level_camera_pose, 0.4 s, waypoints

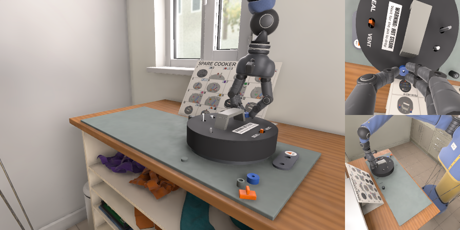R 242 175 671, -7 100 5, -81 -9 58, 13, tips 0 -18 177, 15 17 178, -15 17 178. Base. Camera 278, 0 27 96, 100 1 0
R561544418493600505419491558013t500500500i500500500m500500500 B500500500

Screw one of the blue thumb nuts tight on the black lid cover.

R560544418500600502480498598000t500509496i500493498m500493497
